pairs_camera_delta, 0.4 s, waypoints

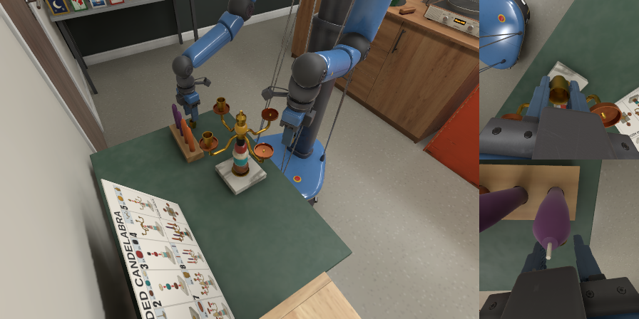R -205 -191 1079, 0 64 77, -65 -59 48, 43. L 148 -65 749, -4 62 78, -53 65 -54, 29. Base. Camera 1519, 0 -64 -77

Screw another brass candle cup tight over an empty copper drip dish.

R: position x=+0 y=+5 z=+6 rotation rx=+0.0 ry=+0.1 rz=-0.1 | L: position x=-44 y=-13 z=-49 rotation rx=+0.3 ry=-14.7 rz=-17.8 grip=-10 | base forward=+0 left=+0 turn_left=+0.0
